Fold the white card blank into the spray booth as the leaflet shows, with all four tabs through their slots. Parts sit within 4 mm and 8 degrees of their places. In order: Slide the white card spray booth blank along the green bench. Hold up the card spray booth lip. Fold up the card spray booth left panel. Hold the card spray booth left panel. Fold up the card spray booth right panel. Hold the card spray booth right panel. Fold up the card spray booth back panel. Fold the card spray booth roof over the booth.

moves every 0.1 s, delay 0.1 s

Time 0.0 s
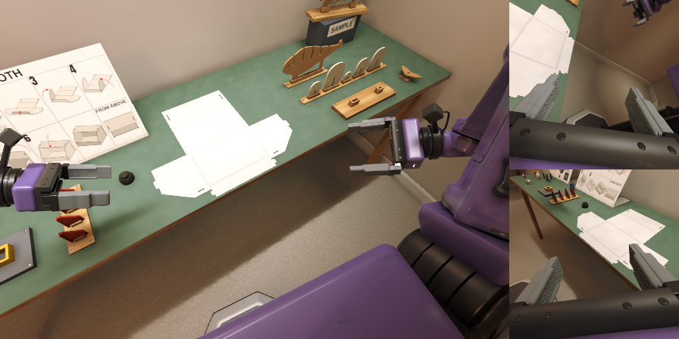C556 R553609337408536518510477597094e569516307 L427608314588540527543459419094e384533234

hold
R500502500 L500502500
R500509500e500509500 L500509500e500509500
R500518500e500518500 L500518500e500518500
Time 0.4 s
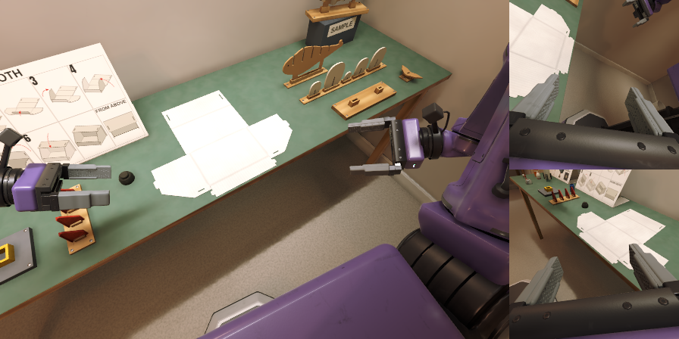C556 R553609337408536518510477597094e569516307 L427608314588540527543459419094e384533234

R500526500e501526501 L500527500e500526500
R500530500e502529503 L500531500e499528502
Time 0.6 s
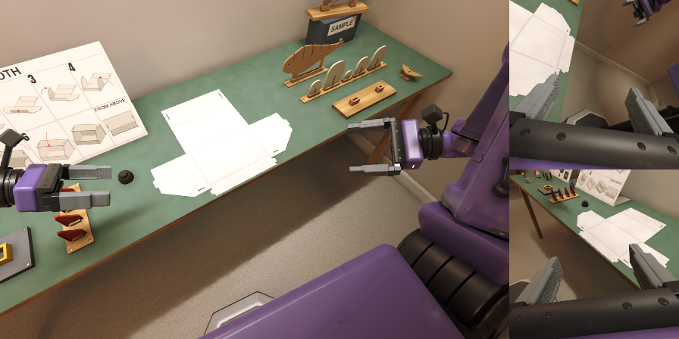C556 R553610337408536518510477597094e569516307 L427608314588540527543459419094e384533234

R500530500e502528503 L500529500e499527502
R500526500e500526501 L500525500e500525500
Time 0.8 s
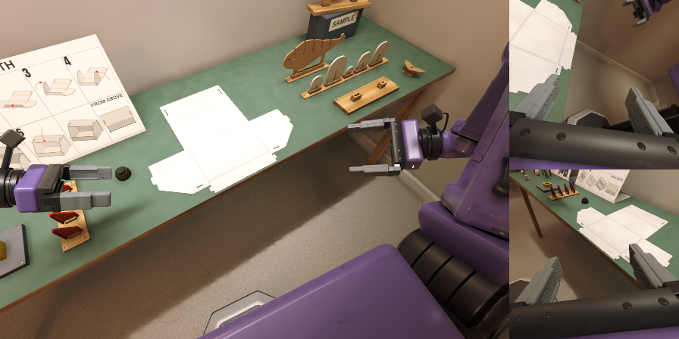C556 R553610337408536518510477597094e569517308 L427609314588540527543459419094e384534234

R500524500e500524500 L500524500e500524500
R500522500e499523499 L500522500e500523499
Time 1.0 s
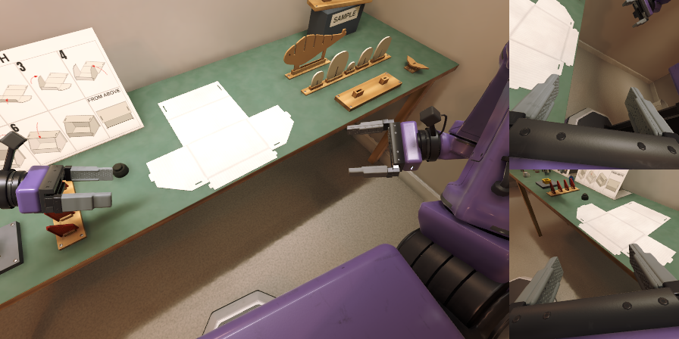C556 R553611337408536518510477597094e570517308 L427609314588540527543459419094e384534234

R500516500e497519495 L500517500e501520497
hold
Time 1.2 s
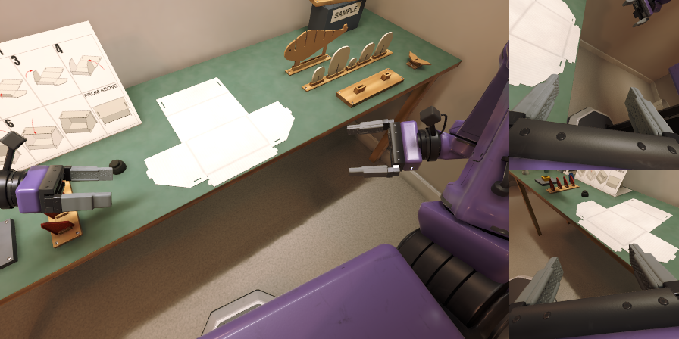C556 R553611337408536518510477597094e570517308 L427609314588540527543459419094e384534235

hold
L500499499
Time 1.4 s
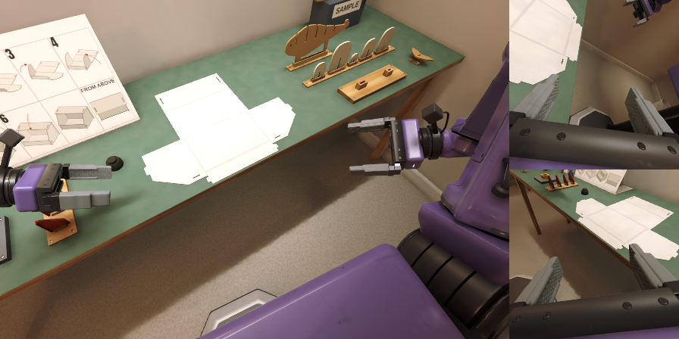C556 R553609337408536518510477597094e569516307 L427608314588540527543459419094e384533234

hold
hold
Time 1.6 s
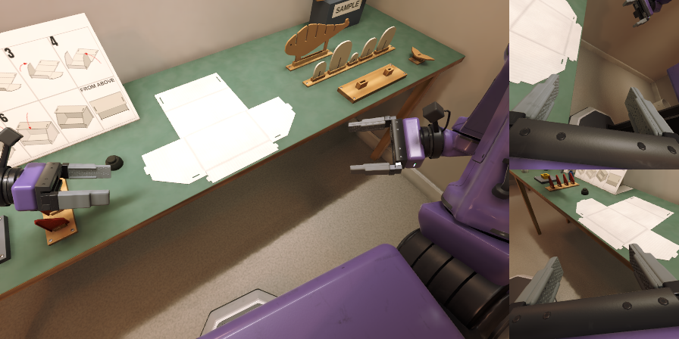C556 R553609337408536518510477597094e569516307 L427607314588540527543459419094e384533234

hold
R492502501502497499460 L506498514503496499460
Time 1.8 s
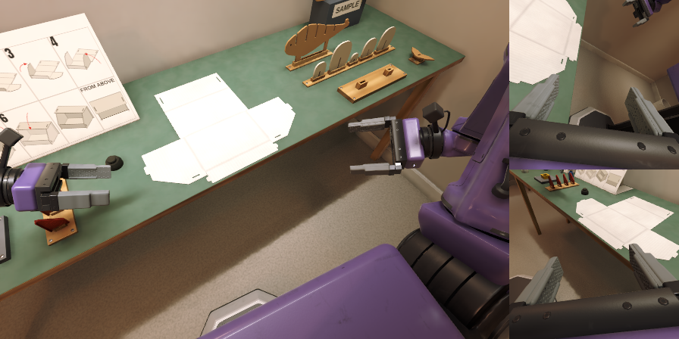C556 R553609337408536518510477597094e569516307 L427607314588540527543459419094e384533234

R483504503503495498460 L513496530507492499460
R472507505505492496460 L520494548511487499460
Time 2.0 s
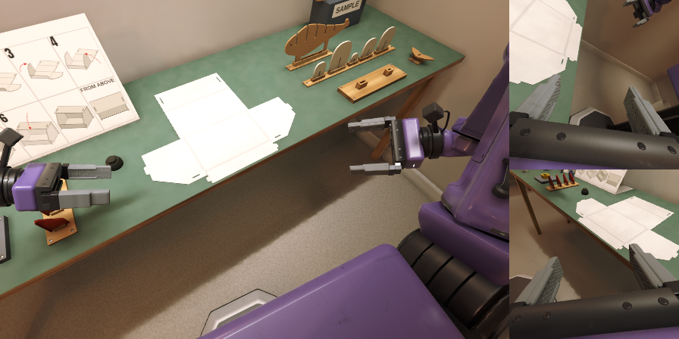C556 R553609338408536517509477597090e568516307 L428607315588539528544460420074e384533234

R466508507506490495475 L524492558514484499466
R463508507507488495500e472501507 L527492563515482501500
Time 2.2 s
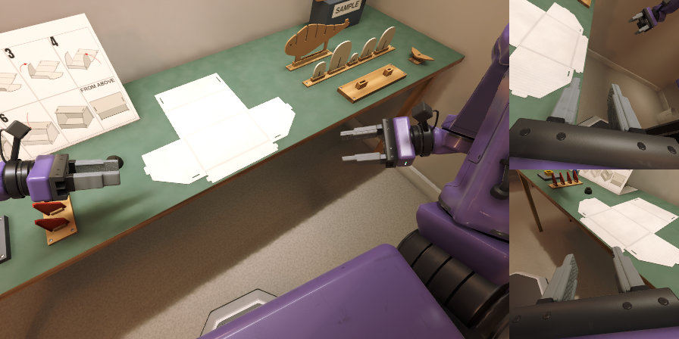C556 R548610338408537514504474596050e566516308 L431606323586537536549465420034e384535237

R463508507507488495500 L529492564514482503500
R464510506507488495500 L531495563512482505500
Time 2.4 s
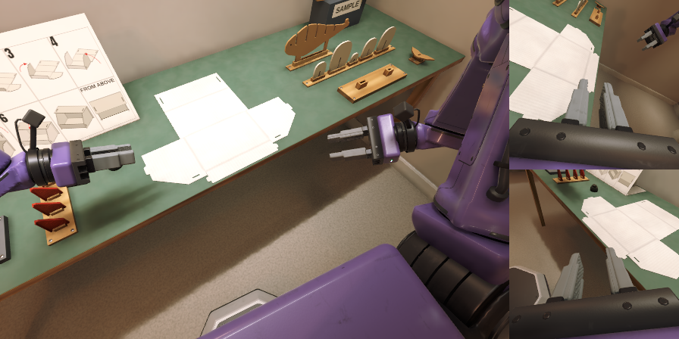C556 R541612340409540509496470595034e561516309 L436605334581533548557472423020e384537240

R464511507507489495500 L532499562510483508500
R465513507507489495500e472506505 L533506560505482511500
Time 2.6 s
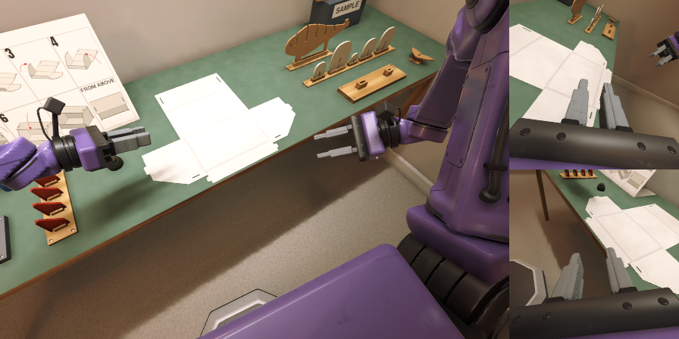C556 R535614341410543503487466593034e556517310 L442604346575530559566479428020e385540246

R465515507507489495500e470508506 L534514556500482514500
R466518507507489495500 L535525549492481516500
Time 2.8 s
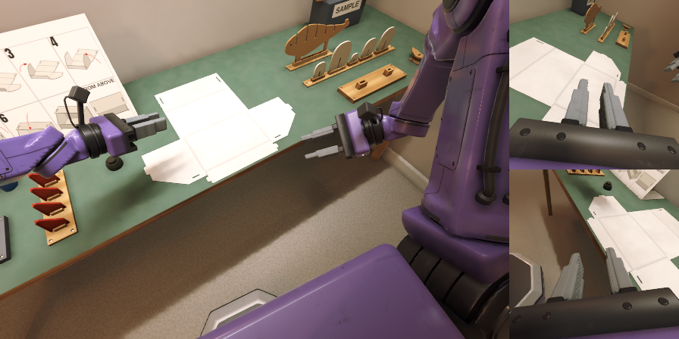C556 R528616342411545499480462590034e551518311 L448604357566532568574487434020e388543252

R467519507506490495500 L534534540485481518500
R468521506506490495500 L529540528479481517500
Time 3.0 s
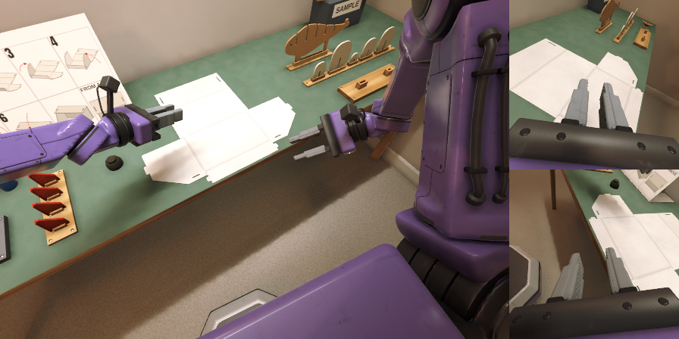C556 R522619344413548495472459587034e546519312 L454608367555540574582492443020e391548259

R469521506506491496500 L524540520477481516500
R473521505506492496500e476514507 L520538511478483513500
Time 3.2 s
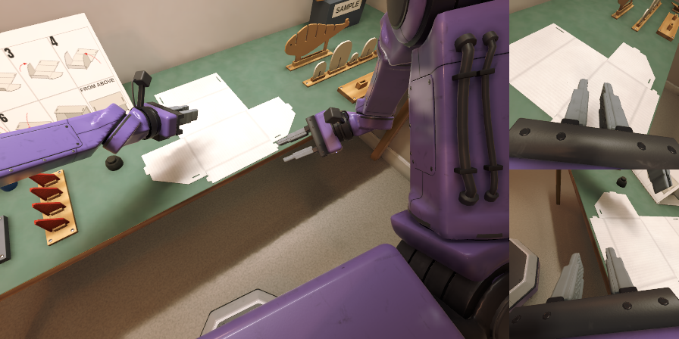C556 R516623345415551491465457583034e542522314 L460616372541554573588495454020e396555266

R477518505505493497500e478513505 L518533505480485511500
R482515503504494497500 L513526501483488508500
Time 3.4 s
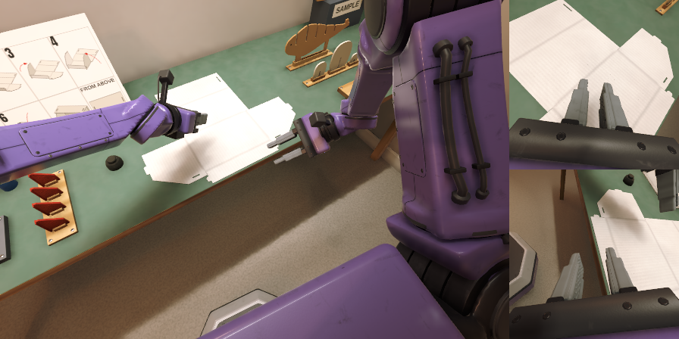C556 R510627346416554488460455580034e537524315 L464623375528568568593497464020e405554273

R485511503503496498500 L509519499487490506500
R491506502 L506511499492494504500
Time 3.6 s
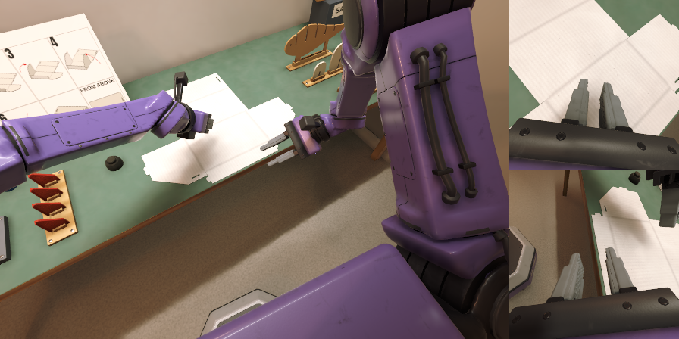C556 R507630347418556486455454577034e534527316 L466628375519576562596499472020e412555277

hold
R500501500500500500500
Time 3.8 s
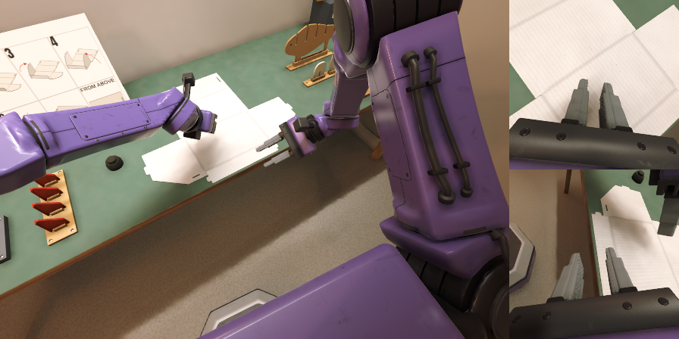C556 R505631347419557485454453575034e532528316 L468631375514581558597500477020e416555279

hold
hold
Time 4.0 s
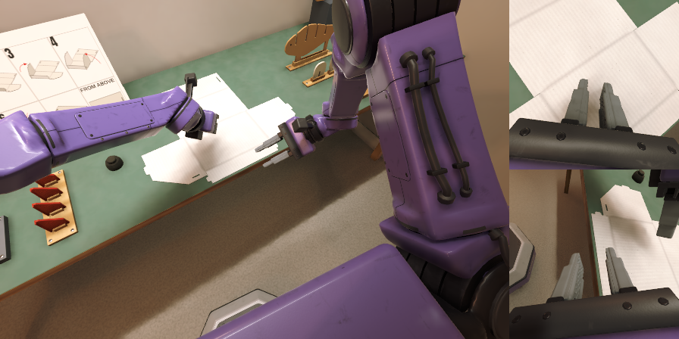C556 R504632347419557485453453575034e532528316 L468631375513581557597500477020e417555279

R499502500 L501512502
R499504500 L502523504
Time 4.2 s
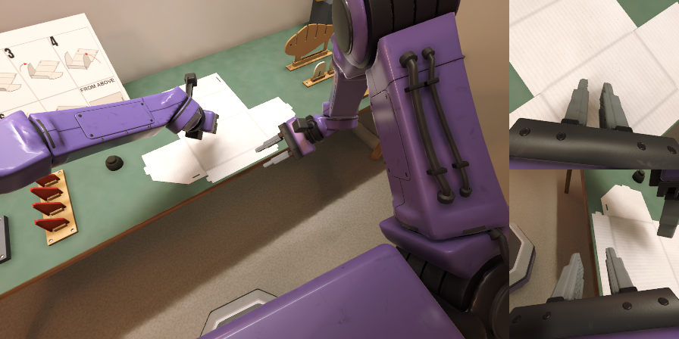C556 R504632347419557485453453575034e532528316 L468631375513581557597500477020e417555279

R497508500 L503530504
R496512500 L502526504
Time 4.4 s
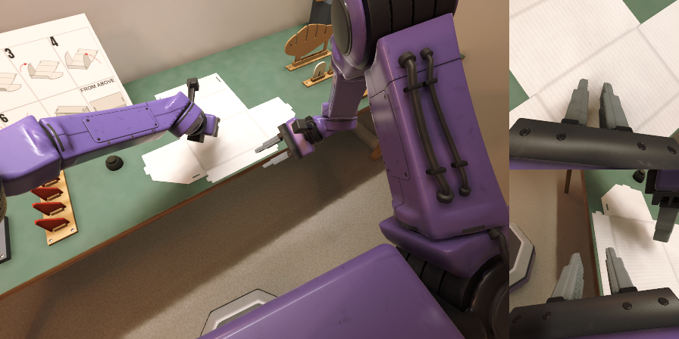C556 R504632347419557485454453575034e532528317 L468636376513581557597500477020e418558280

R495515500 L501520502
R495516499 L501515499
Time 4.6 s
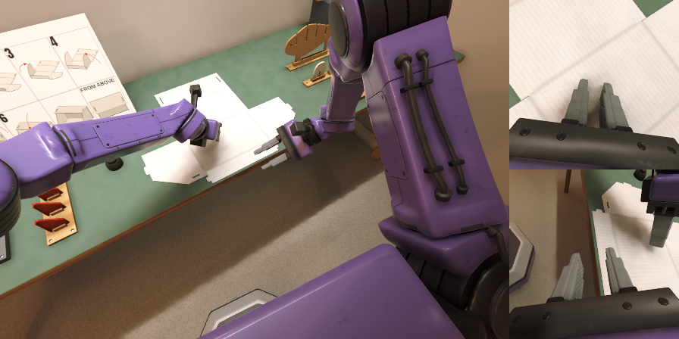C556 R503635347419556485454453575034e532530318 L469641377513581557597500477020e420561281

R495515500e494512506 L505509492
R496514500 L509506484
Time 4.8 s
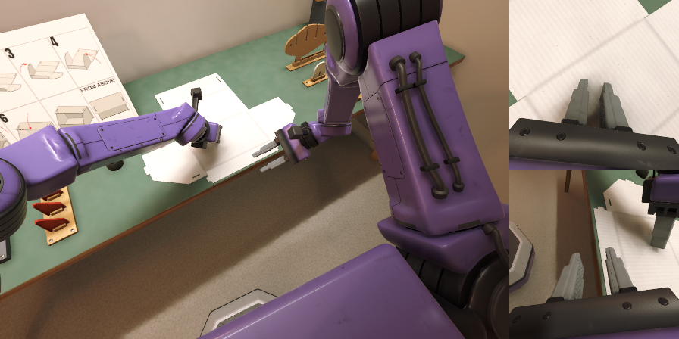C556 R502638347419556485453453575034e532532319 L469642377513581558597500477020e420563282

R497512501 L511507480
R498509500 L510507481
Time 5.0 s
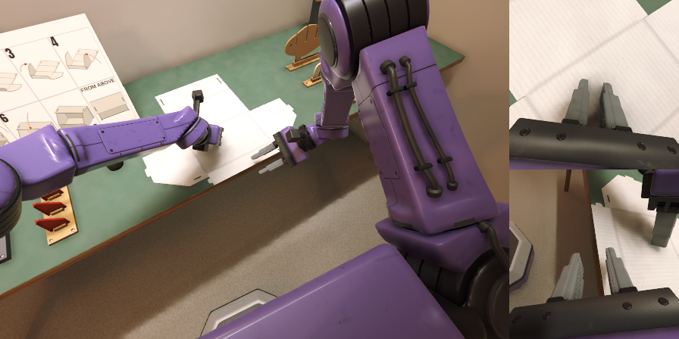C556 R502640347419556485453453575034e531534320 L470642374513580558597500478019e420561281

L508507487
L505507492
